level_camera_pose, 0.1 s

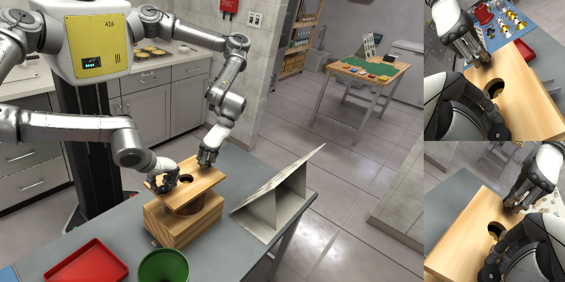R -96 609 620, 1 100 -1, 74 0 67, 23, tips 16 32 134, 26 72 136, 6 72 135, -11 45 61. L 45 609 769, 0 100 2, 56 -2 83, 23, tips 16 -32 134, 26 -72 135, 6 -71 135, -11 -46 61. Base. Camera 865, 6 56 83, 100 -10 0
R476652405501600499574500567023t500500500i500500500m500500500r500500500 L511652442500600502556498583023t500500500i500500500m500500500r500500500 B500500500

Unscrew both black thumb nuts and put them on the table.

R476652405500600500543500590009t501518494i499488496m500491497r499501499 L511652443500600501520499598008t501480493i498511497m500510496
